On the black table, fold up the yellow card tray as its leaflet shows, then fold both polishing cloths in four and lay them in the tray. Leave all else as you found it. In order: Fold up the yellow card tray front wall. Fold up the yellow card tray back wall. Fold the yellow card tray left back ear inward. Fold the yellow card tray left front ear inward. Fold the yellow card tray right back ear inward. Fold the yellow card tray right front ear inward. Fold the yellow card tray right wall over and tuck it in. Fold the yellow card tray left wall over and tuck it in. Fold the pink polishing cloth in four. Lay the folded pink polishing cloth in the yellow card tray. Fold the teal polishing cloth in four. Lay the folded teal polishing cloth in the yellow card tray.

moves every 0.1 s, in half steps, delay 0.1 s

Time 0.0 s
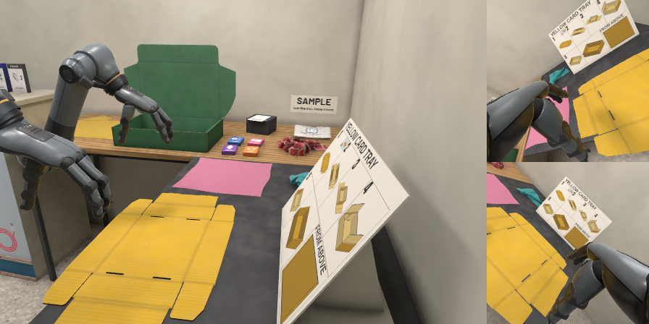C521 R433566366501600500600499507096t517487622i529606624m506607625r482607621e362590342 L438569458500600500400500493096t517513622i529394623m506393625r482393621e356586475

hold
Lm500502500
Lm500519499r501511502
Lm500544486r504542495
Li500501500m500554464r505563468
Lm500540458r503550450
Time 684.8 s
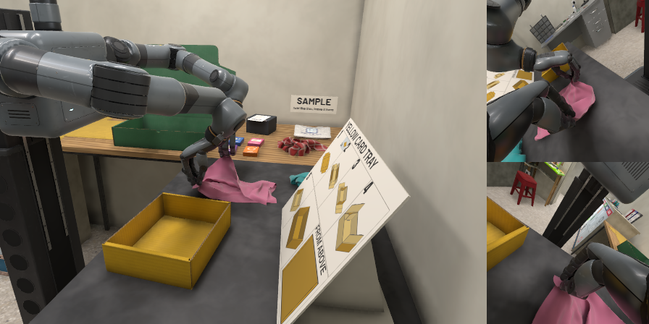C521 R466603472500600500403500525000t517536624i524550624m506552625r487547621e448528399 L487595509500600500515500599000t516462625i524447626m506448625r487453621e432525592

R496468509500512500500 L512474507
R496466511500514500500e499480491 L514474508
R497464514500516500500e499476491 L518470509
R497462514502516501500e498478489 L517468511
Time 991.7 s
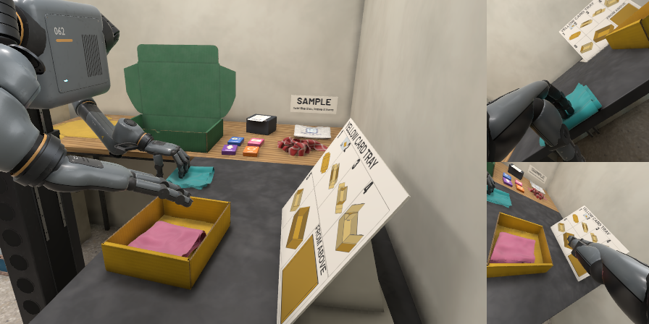C521 R457571357512599507582486555028t558603574i533643597m506653601r478644597e358484354 L446614503544590494411544514064t511520618i525440624m506439625r486432621e342548566

L478512502494502466500
L480510503494502466500
L484508503494502470500
L489506502496502477500
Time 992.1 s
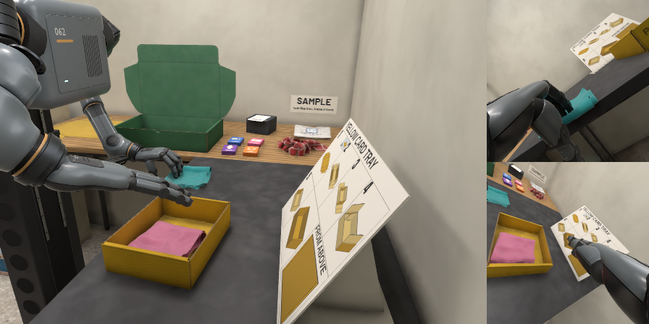C521 R457571357511599507582487555028t558603574i533643597m506653601r478644597e358485354 L442616504565575490426566512065t511520618i525440624m506438625r486432621e351549574

L493504502497502486500
hold
hold
hold
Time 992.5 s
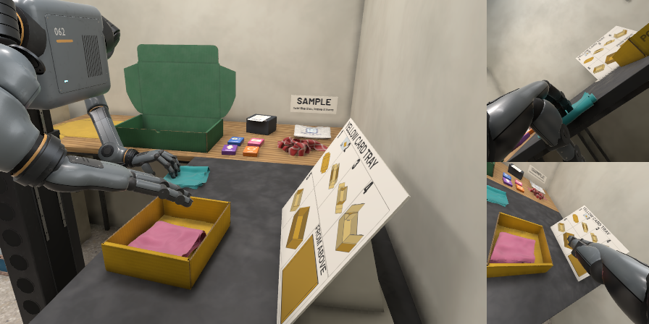C521 R457571357512599507582486555028t558603574i533643597m506653601r478644597e358485354 L441616504571569488432572512064t511520618i525440624m506439625r486432621e353550575

Lt501492503
Lt501490503
Lt502483505
Lt502484504
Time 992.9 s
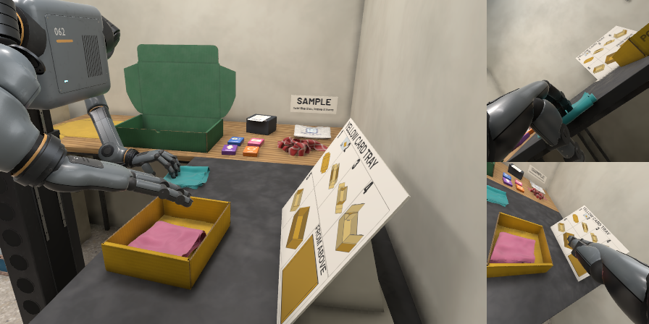C521 R457571357512599507582486555028t558603574i533643597m506653601r478644597e358485354 L441616504571569488432572512053t512509622i525440624m506439625r486432621e353550575

Lt502485503
Lt502485502
Lt502484501
Lt502484501
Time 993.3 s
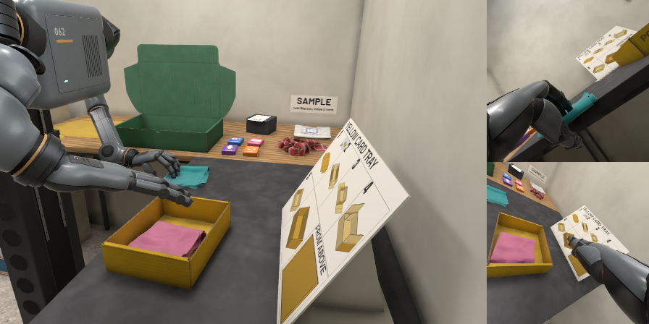C521 R457571357512599507582486555028t558603574i533643597m506653601r478644597e358485354 L441616504571570488431572512034t515489625i525440624m506439625r486432621e353550575

Lt503484500
Lt503484499
Lt503484498
Lt503485497
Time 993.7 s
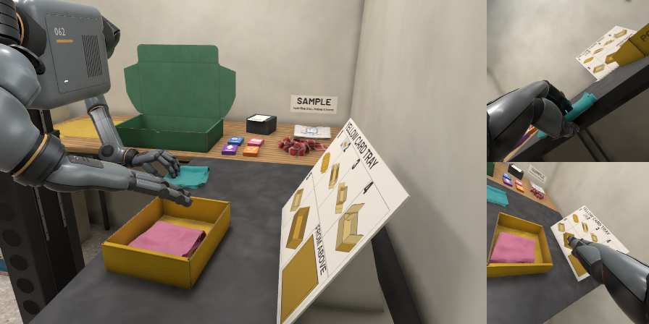C521 R457571357512599507582486555028t558603574i533643597m506653601r478644597e358485354 L441616504571570488431572512014t518469625i525440624m506439625r486432621e353550575

Lt502489498
hold
hold
L500500500
L500498500
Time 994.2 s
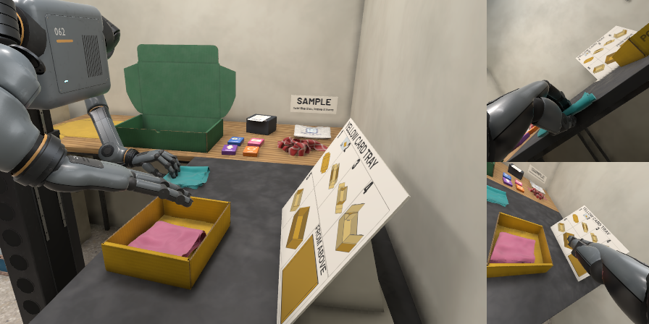C521 R457571357512599507582486555028t558603574i533643597m506653601r478644597e358485354 L441616504571569488432572512005t520460623i525439625m506438625r486432621e353550575

hold
L500496500
hold
hold
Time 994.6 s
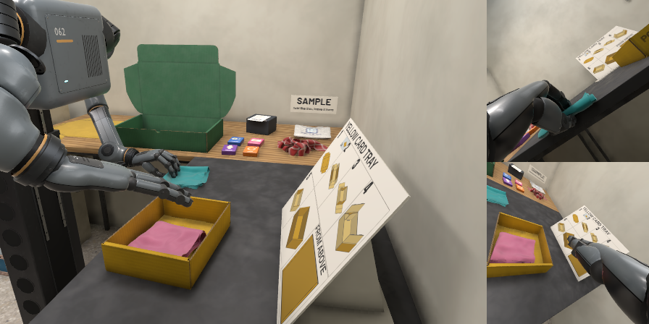C521 R457571357512599507582486555028t558603574i533643597m506653601r478644597e358485354 L441615504571570488431572512004t520460623i525439625m506439625r486432621e353549575

L500498500
hold
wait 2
Li499507498m500508497
hold
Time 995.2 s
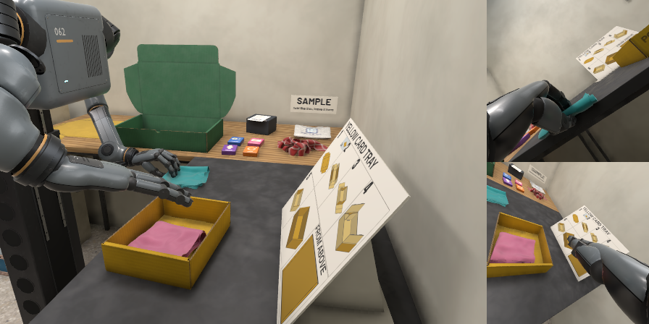C521 R457571357512599507582486555028t558603574i533643597m506653601r478644597e358485354 L441615504571570488431572512003t520460623i525440624m506441625r486432621e353549575

Li499507497m500507496
Li499507497m500507496
hold
hold
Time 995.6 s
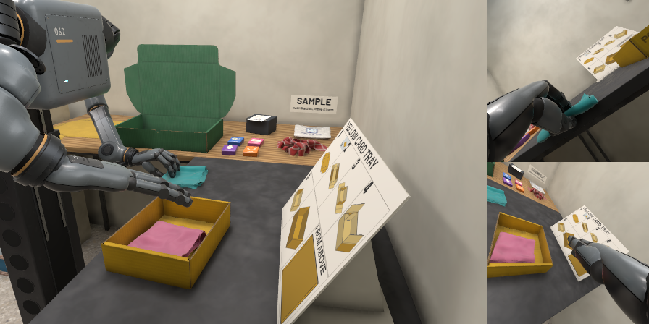C521 R457571357512599507582486555028t558603574i533643597m506653601r478644597e358485354 L441615504571569488432572512001t520463624i524445623m506446622r486432621e353549575

Li500505499
hold
Li499506498
Li499507498
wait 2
L504486500500500504500
L510468497503500510500i500505498
L514458497503504510500m500504498e481478506
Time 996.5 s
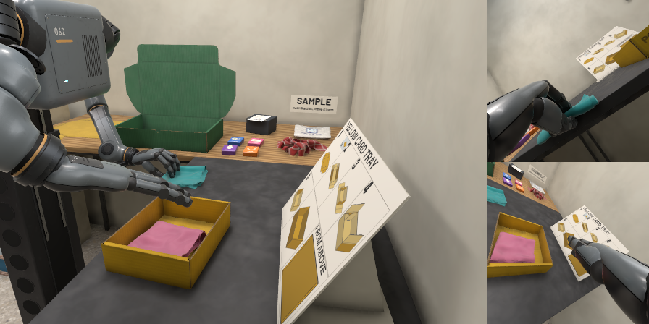C521 R457571357512599507582486555028t558603574i533643597m506653601r478644597e358485354 L441613503569571488430570512000t520464624i524446623m506448621r486432621e351548576

L514456497503508510500
L516458497502510511500
L518458498502510511500
L520460497502510511500
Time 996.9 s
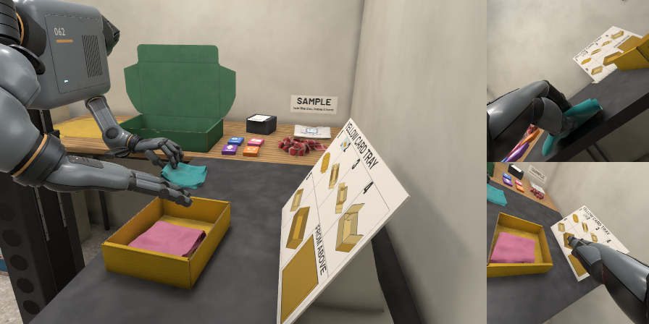C521 R457571357512599507582486555028t558603574i533643597m506653601r478644597e358485354 L444604503562577486425564518000t520464624i524446623m506448621r486432621e349543578

L524460494504510512500
L528462493504512512500
L530464494504512512500
L533464493504512512500
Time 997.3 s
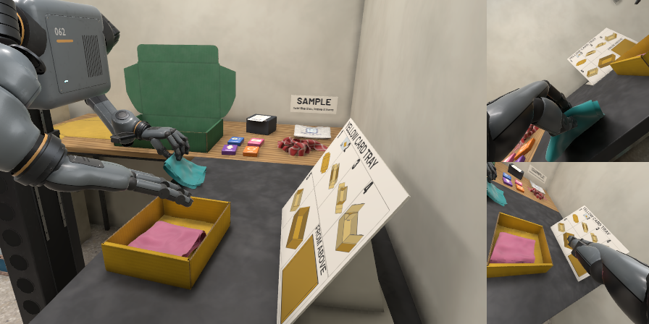C521 R457571357512599507582486555028t558603574i533643597m506653601r478644597e358485354 L449596502553583483421556526000t520464624i524446623m506449621r486432621e344543574

L533464491505512510500
L532466489505514510500e574510558
L531472490506516513500e603498579
L531474492506518513500e610488576
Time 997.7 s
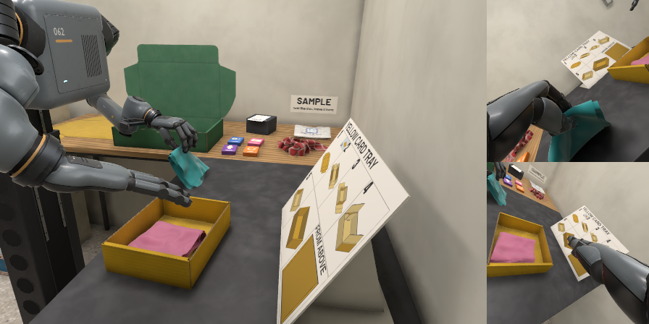C521 R457571357512599507582486555028t558603574i533643597m506653601r478644597e358484354 L456589499545587481420549535000t520464624i524446623m506449621r486432621e357545582

L529474492507518511500
L525476490507518509500
L522476487505516508500e631440562
L515482484504514508500e651412559
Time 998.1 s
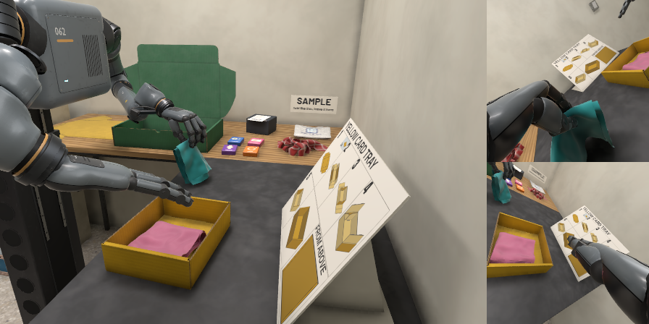C521 R457571357512599507582486555028t558603574i533643597m506653601r478644597e358484354 L462584497535591480422540548000t520464624i524446623m506449621r486432621e381538595

L511490487502510505500e635406540
L510494495501506503500e604414520
L509494504501504503500e587414507
L506494496501506503500e584418499
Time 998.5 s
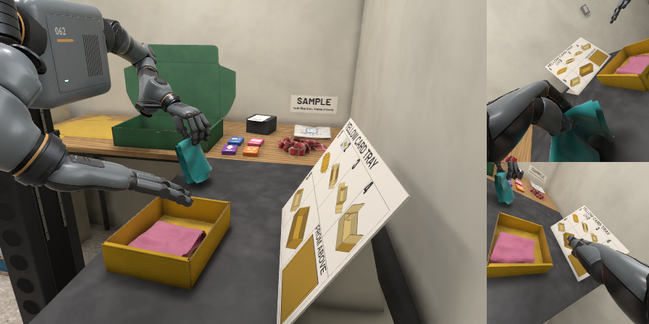C521 R457572357511599507582487555028t558603574i533643597m506653601r478644597e358485354 L464582495531593479424537554000t520464624i524446623m506449621r486432621e406519600

L505494493501506503500e576426490
L512492502501504503500e563426487
L521488508503506503500e538434491
L525482501504510506500e521452495
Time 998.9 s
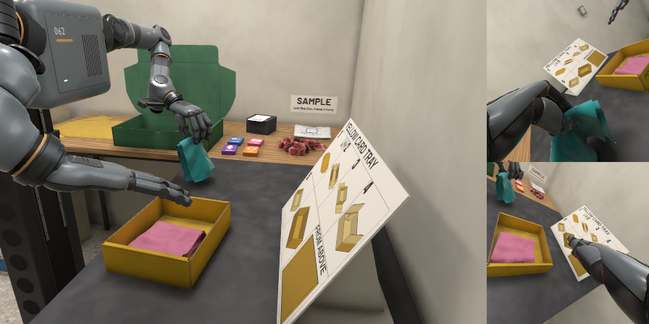C521 R457572357511599507582487555028t558603574i533643597m506653601r478644597e358484353 L466581495529594480426535557000t520464624i524446623m506449621r486432621e419504598

L522482493505512508500
L519484490505512508500
L513488494502510505500
hold
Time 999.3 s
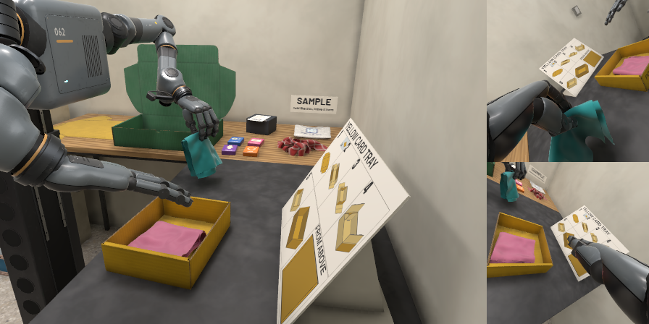C521 R457571357512599507582486555028t558603574i533643597m506653601r478644597e358485354 L471577494522596481429529564000t520464624i524446623m506449621r486432621e421499597

hold
L500500500
hold
hold
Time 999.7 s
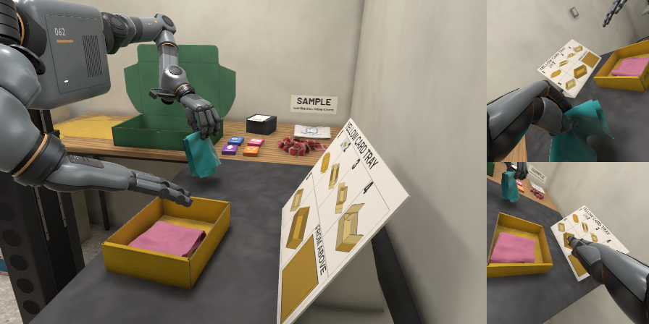C521 R457571357512599507582486555028t558603574i533643597m506653601r478644597e358485354 L471577494521596480430529565000t520464624i524446623m506449621r486432621e421499597

hold
hold
hold
L505490487504508501500
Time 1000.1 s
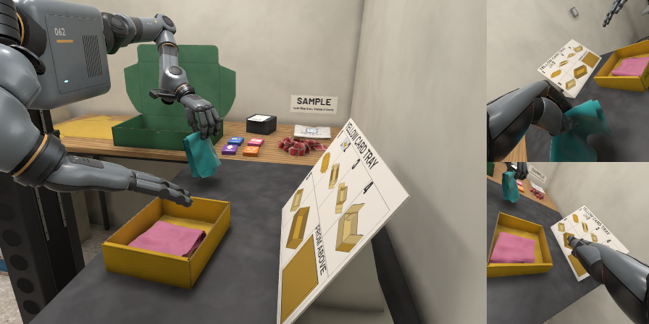C521 R457571357512599507582486555028t558603574i533643597m506653601r478644597e358485354 L471577494522596480430529565000t520464624i524446623m506449621r486432621e421499597

L512480473506518502500
L514474463505524504500
L512474462505524504500
L510474461507524505500
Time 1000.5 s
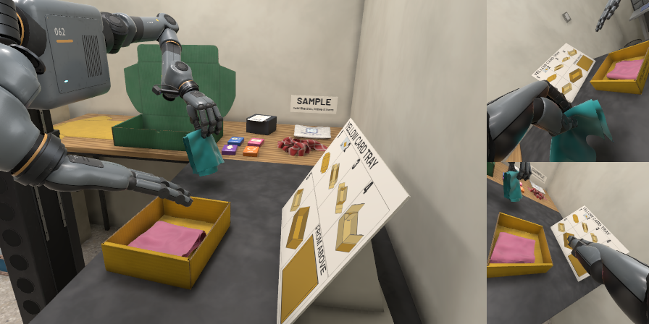C521 R457571357512599507582487555028t558603574i533643597m506653601r478644597e358485354 L473573488517597481438525574000t520464624i524447623m506449621r486432621e427498594

L509474459507524505500
L508476456507524505500e551468468
L508480456507524503500
L509482454507524503500
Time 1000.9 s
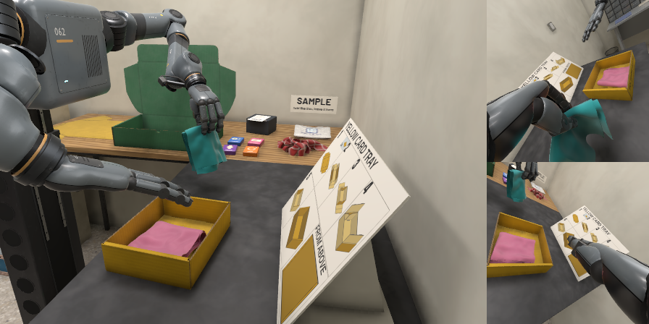C521 R457571357512599507582487555028t558603574i533643597m506653601r478644597e358484353 L475568479511598484452519585000t520464624i524447623m506449621r486432621e437492588

L506486451505526504500
L504488450505526504500
L504492450507524505500
L503494448507522503500
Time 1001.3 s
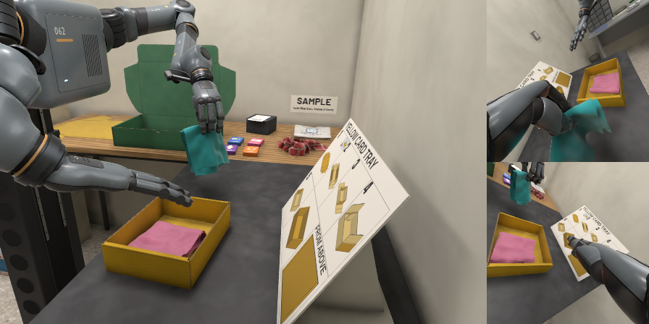C521 R457571357512599507582487555028t558603574i533643597m506653601r478644597e358484353 L476565469505599487469514594000t520464624i524447623m506449621r486432621e448484576

L501496447506522500500
L497496445504524500500e536450422
L496496443504524500500
L491496443504522500500
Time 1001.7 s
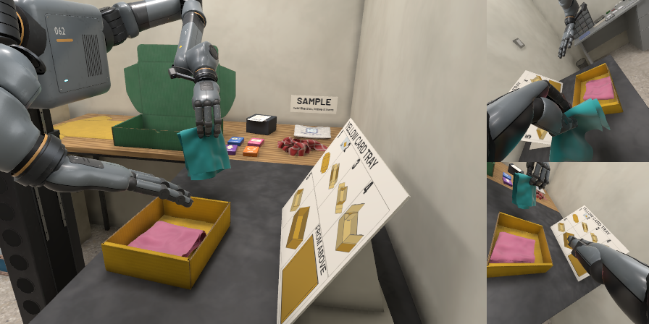C521 R457571357511599507582487555028t558603574i533643597m506653601r478644597e358484353 L476565459503599490483510598000t520464624i524447623m506449621r486432621e454477565

L491498443506522500500e512432394
L493498444506520500500e513466415
L491496445504520500500e520514452
L486498448504520501500e526538471
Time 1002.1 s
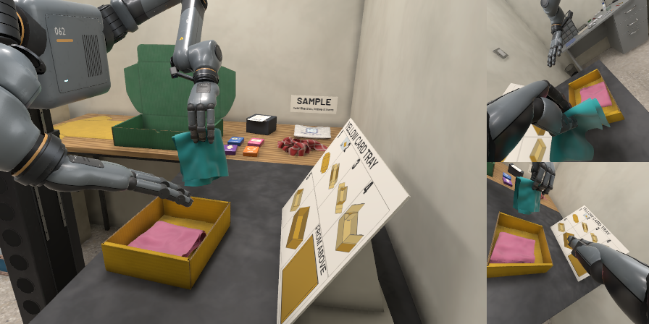C521 R457572357512599507582486555028t558603574i533643597m506653601r478644597e358485354 L475564445501600494501506600000t520464624i524447623m506449621r486432621e460468543

L487498450504520500500e523538466
L485500449504520500500e520536463
L486498448504518500500e519534462
L486498448504516501500e515528459
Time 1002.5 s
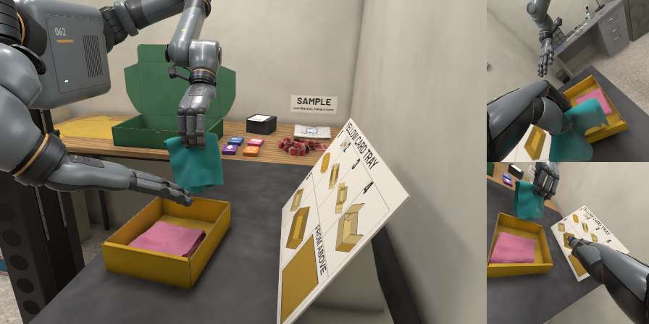C521 R457571358511599507582487555028t558603574i533643597m506653601r478644597e358484354 L471564434501600497516503599000t520464624i524447623m506449621r486432621e464475536

L486498452502516501500
L486498456503514499500
L488498463503512499500
L491500478502508501500
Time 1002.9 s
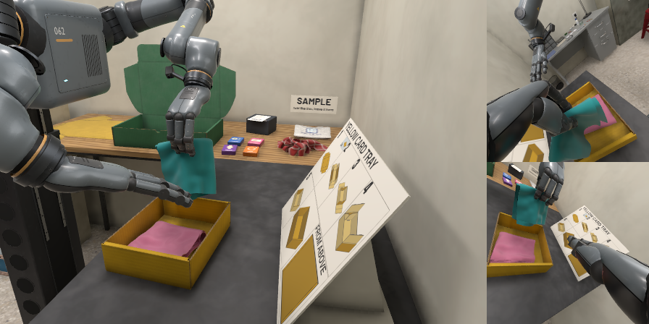C521 R457571357512599507582487555028t558603574i533643597m506653601r478644597e358484353 L468564424500600500527500596000t520464624i524447623m506449621r486432621e466480527

hold
hold
hold
hold
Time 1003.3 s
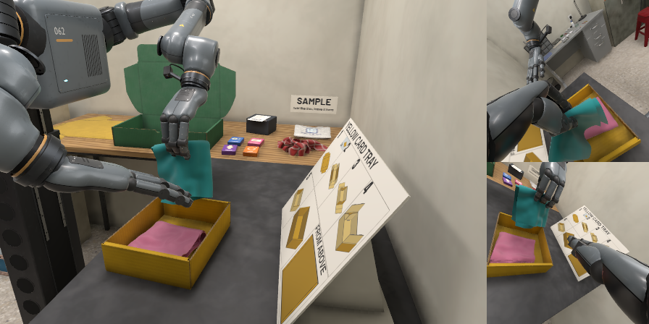C521 R457571357512599507582486555028t558603574i533643597m506653601r478644597e358484353 L468564422500600501529499596000t520464624i524447623m506449621r486432621e466481526

hold
hold
hold
hold
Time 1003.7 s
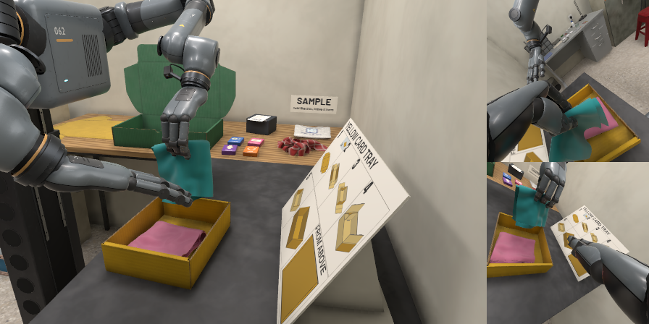C521 R457571357512599507582486555028t558603574i533643597m506653601r478644597e358484353 L468564422500600501529499596000t520464624i524447623m506449621r486432621e466481526

hold
hold
hold
hold
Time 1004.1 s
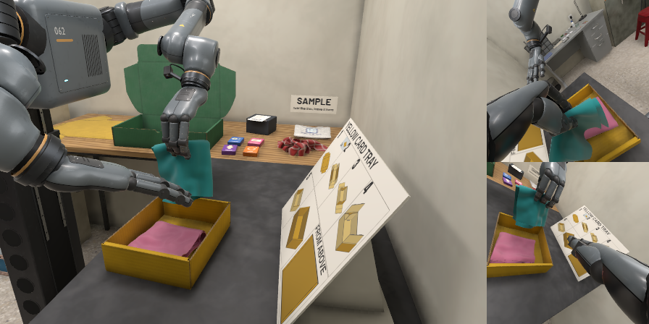C521 R457571357512599507582486555028t558603574i533643597m506653601r478644597e358484353 L468564422500600501529499596000t520464624i524447623m506449621r486432621e466481526

hold
hold
hold
hold
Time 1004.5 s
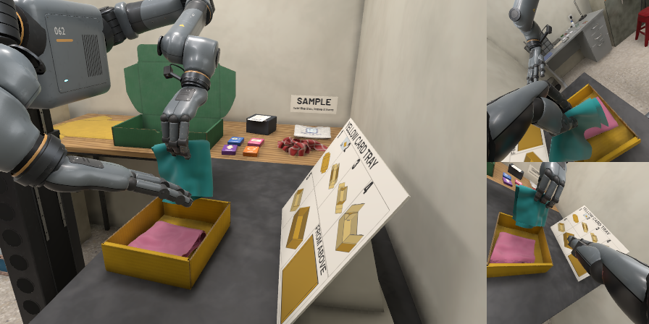C521 R457571357512599507582486555028t558603574i533643597m506653601r478644597e358484353 L468564422500600501529499596000t520464624i524447623m506449621r486432621e466481526

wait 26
L501510498501508498500
L500520496503516499500
L500524496504518500500
L500524496503518499500
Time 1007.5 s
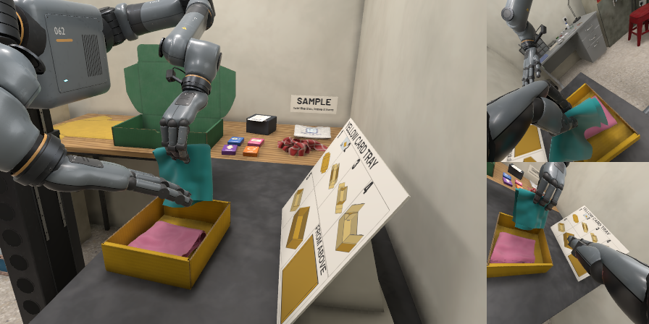C521 R457571357512599507582486555028t558603574i533643597m506653601r478644597e358484353 L468567422501600502538497593000t520464624i524447623m506449621r486432621e467486524

L499524497503518499500
L497522497503516499500
L497518497503514499500
L497516497503512499500
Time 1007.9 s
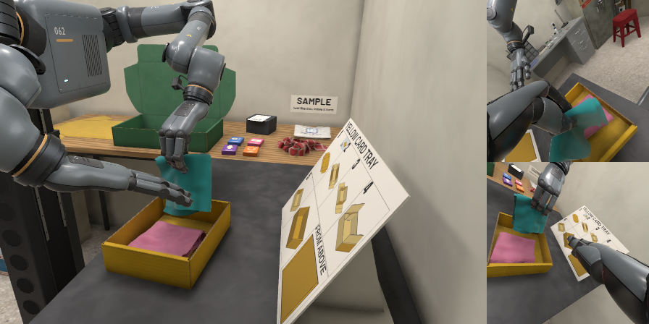C521 R457571357512599507582486555028t558603574i533643597m506653601r478644597e358484353 L467572421502600504549495587000t520464624i524447623m506449621r486432621e468492521

hold
L500502500500502500500
hold
hold
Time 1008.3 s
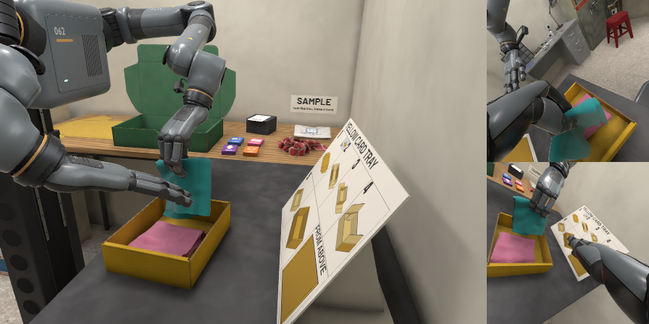C521 R457571357512599507582486555028t558603574i533643597m506653601r478644597e358484353 L467573421502600505551495586000t520464624i524447623m506449621r486432621e468494520

hold
Lm500493503
hold
L500500500m500493503
Li500505498m500495502
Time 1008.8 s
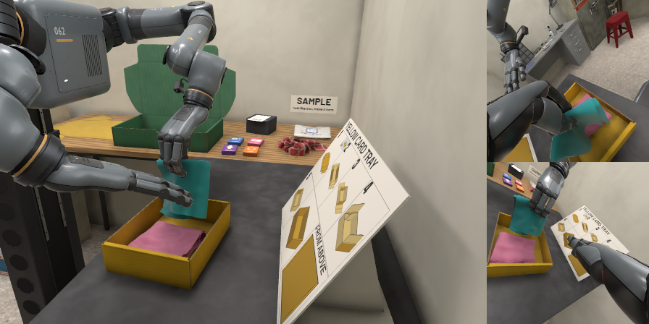C521 R457571357512599507582486555028t558603574i533643597m506653601r478644597e358484353 L467573421502600505551495586003t520464624i524447623m506443623r486432621e468494520

hold
hold
Lm500499500
hold
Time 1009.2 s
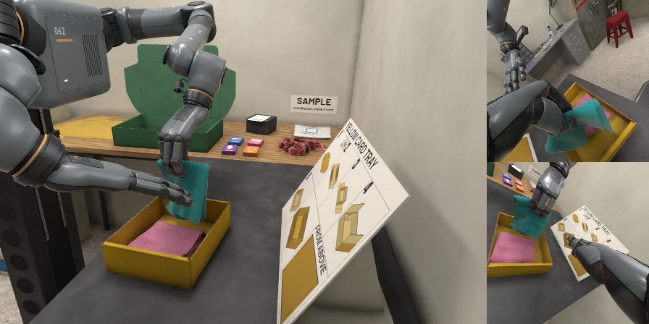C521 R457571357512599507582486555028t558603574i533643597m506653601r478644597e358484353 L467573421502600505551495586004t520464624i524447623m506439625r486432621e468494520

hold
hold
hold
hold
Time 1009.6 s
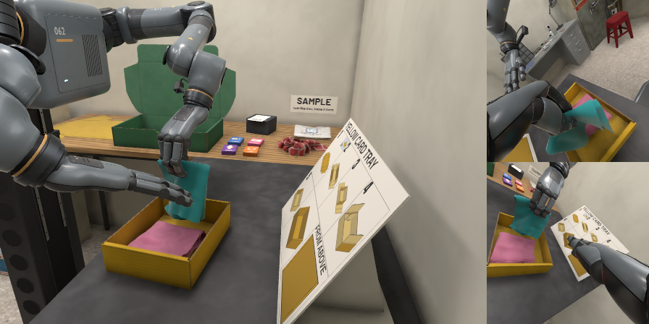C521 R457571357512599507582486555028t558603574i533643597m506653601r478644597e358484353 L467573421502600505551495586005t520464624i524447623m506438625r486432621e468494520

hold
hold
hold
hold
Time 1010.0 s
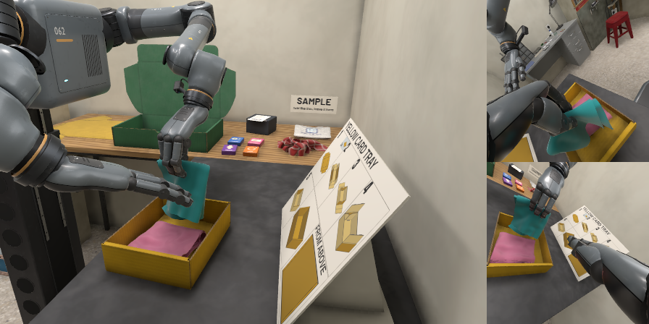C521 R457571357512599507582486555028t558603574i533643597m506653601r478644597e358484353 L467573421502600505551495586005t520464624i524447623m506438625r486432621e468494520

hold
hold
hold
hold
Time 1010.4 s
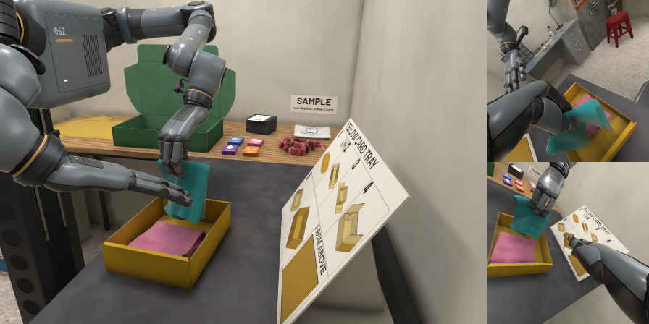C521 R457571357512599507582486555028t558603574i533643597m506653601r478644597e358484353 L467573421502600505551495586005t520464624i524447623m506438625r486432621e468494520

hold
hold
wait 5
L499502502500502500500
L502510507503506499500e500502496
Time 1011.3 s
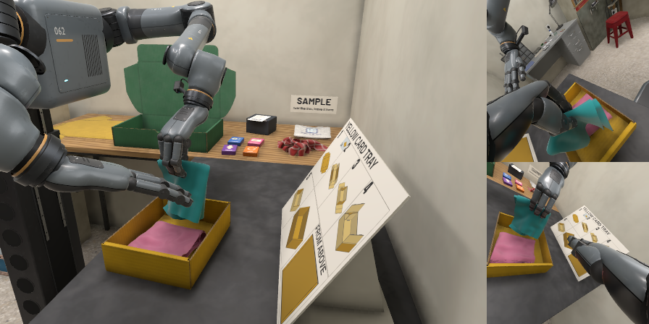C521 R457571357512599507582486555028t558603574i533643597m506653601r478644597e358484353 L467574421502600505552495585005t520464624i524447623m506438625r486432621e468494520

L504518512503510497500e500504496
L503524510503510497500
L501526503506508496500
L499526497508506495500
